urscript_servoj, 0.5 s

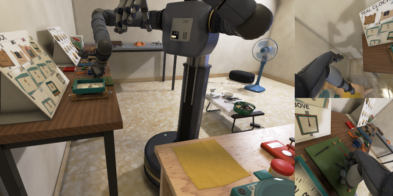R joints 93 34 -115 98 -100 102 -14, 491 -256 869, 0 0 -100, -19 -98 0, 10, tips 17 29 107, 18 65 108, 6 43 74, -10 40 66, -21 39 60. L joints 86 33 -54 98 57 -103 50, 591 156 1153, 0 0 -100, -100 0 0, 96, tips 15 12 123, 21 -106 124, 4 -106 125, -13 -107 122, -28 -104 102. Torso joints 683. Base. Camera 946 544 1166, -67 -63 -40, -69 72 2
servoj([1.6231, 0.6005, -2.0130, 1.7161, -1.7491, 1.7791, -0.2477]) # right
rq_move(228) # right
set_thumb([0.017, 0.029, 0.107]) # right
set_index([0.018, 0.065, 0.108]) # right
set_middle([0.006, 0.043, 0.074]) # right
set_ring([-0.010, 0.040, 0.066]) # right
set_little([-0.021, 0.039, 0.060]) # right
servoj([1.4993, 0.5804, -0.9412, 1.7081, 1.0033, -1.7991, 0.8702]) # left
rq_move(0) # left
set_thumb([0.015, 0.012, 0.123]) # left
set_index([0.021, -0.106, 0.124]) # left
set_middle([0.004, -0.106, 0.125]) # left
set_ring([-0.013, -0.107, 0.122]) # left
set_little([-0.028, -0.104, 0.102]) # left
set_torso([0.683])
set_base([0.000, 0.000, 0.0000])

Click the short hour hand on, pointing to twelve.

servoj([1.6161, 0.5982, -2.0154, 1.7115, -1.7549, 1.7732, -0.2466]) # right
rq_move(247) # right
set_thumb([0.017, 0.034, 0.106]) # right
set_index([0.018, 0.060, 0.108]) # right
servoj([1.4994, 0.5798, -0.9415, 1.7073, 1.0030, -1.7989, 0.8700]) # left
set_base([0.000, 0.000, 0.0002])
